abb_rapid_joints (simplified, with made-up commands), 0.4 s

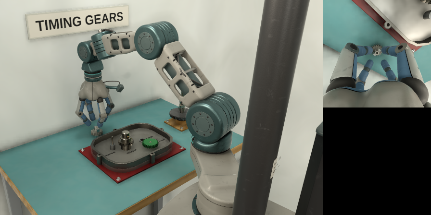R joints 43 -46 41 72 0 67 -73, 656 -92 59, 0 0 -100, 25 97 0, 40, tips 0 -29 157, 29 0 157, 0 29 157, -29 0 158. Torso joints 576. Base. Camera -212 579 616, 58 -70 -42, -76 -65 3
MoveAbsJ [43.2,-45.8,41.0,72.5,0.0,66.6,-73.0], v10, fine, tool0;
g_MoveTo 39.6;
Set_thumb [0.0,-29.4,156.9];
Set_index [29.3,0.0,157.3];
Set_middle [0.0,29.2,157.3];
Set_ring [-29.3,0.0,157.8];
Set_torso [575.6];
Set_base [0.0,0.0,0.0];

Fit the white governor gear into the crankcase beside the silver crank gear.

MoveAbsJ [43.3,-46.0,41.2,72.8,0.1,66.0,-73.0], v10, fine, tool0;
g_MoveTo 39.3;
Set_thumb [0.0,-29.0,156.9];
Set_index [28.9,0.0,157.3];
Set_middle [0.0,28.6,157.2];
Set_ring [-29.4,0.0,157.8];
Set_base [0.2,0.0,0.0];
